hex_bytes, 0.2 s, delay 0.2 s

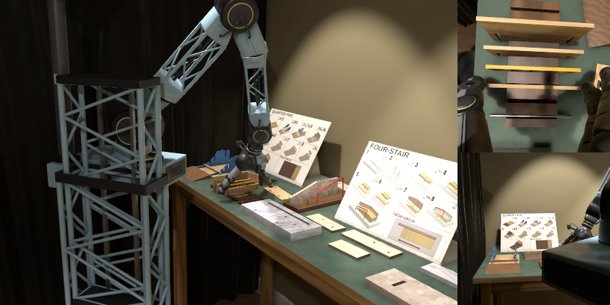R 61 604 1859, -20 89 41, 87 -3 49, 152, tips 0 -92 176, 30 107 170, 0 90 178, -30 114 166. Camera 1505, 0 25 97, 100 -1 0

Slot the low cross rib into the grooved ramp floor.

83180379D7CD7FC8660E58008008008007E7808800800800800800800
